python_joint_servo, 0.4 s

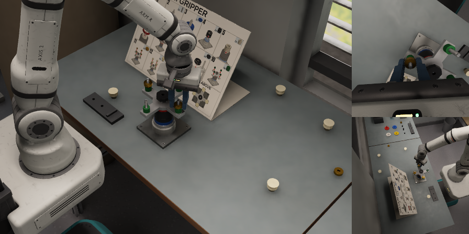R joints 27 9 129 0 43 121, 392 -167 152, -1 1 -100, -52 85 1, 25. Torso joints 517. Base. Camera -301 -833 1068, 50 49 -71, 70 -72 0
arm.servo_j([0.469, 0.158, 2.254, 0.006, 0.743, 2.120])
arm.gripper.move(0.025)
torso.move(0.517)
base.move(0.000, 0.000, 0.000)

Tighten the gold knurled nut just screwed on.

arm.servo_j([0.470, 0.159, 2.252, 0.007, 0.742, 2.218])
arm.gripper.move(0.013)
